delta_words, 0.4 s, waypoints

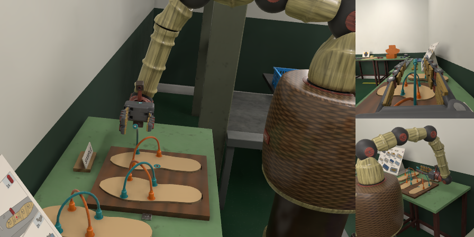R -74 428 894, 4 -14 -99, -100 -1 -4, 55. Camera 589, 4 41 91, 100 -9 0

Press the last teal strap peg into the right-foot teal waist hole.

R near 10 tipaway 0 close 27
